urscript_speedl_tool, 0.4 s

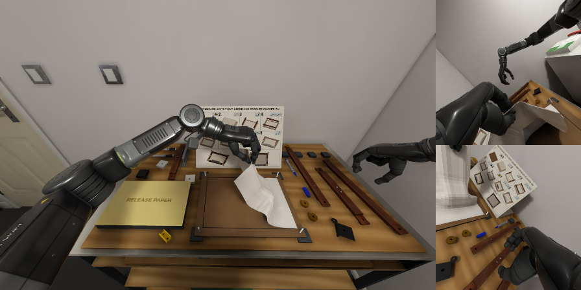R 477 346 319, 0 100 0, -44 0 90, 40, tips 15 19 125, 24 74 126, 6 74 125, -10 40 66, -22 39 60. L 108 303 341, 49 87 -7, -86 49 12, 0, tips 15 -35 123, 23 -46 123, 6 -44 123, -10 -43 56, -22 -41 51. Base. Head 0 30. Camera 531, 0 59 81, 100 0 0

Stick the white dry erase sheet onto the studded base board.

speedl(in_tool([0.014, 0.010, 0.007, 0.00, 0.00, 0.00]), a=5) # right
rq_move(134) # right
set_thumb([0.000, -0.013, 0.000]) # right
set_index([0.000, 0.013, 0.000]) # right
set_middle([0.000, 0.012, 0.000]) # right
set_ring([0.000, 0.000, 0.000]) # right
set_little([0.000, 0.000, 0.000]) # right
speedl(in_tool([0.000, 0.000, -0.002, 0.00, 0.00, 0.00]), a=5) # left
rq_move(255) # left
set_thumb([0.000, 0.000, 0.000]) # left
set_index([0.000, 0.000, 0.000]) # left
set_middle([0.000, 0.000, 0.000]) # left
set_ring([0.000, 0.000, 0.000]) # left
set_little([0.000, 0.000, 0.000]) # left
set_base([0.000, 0.000, 0.000])
set_head([0.00, 0.00])
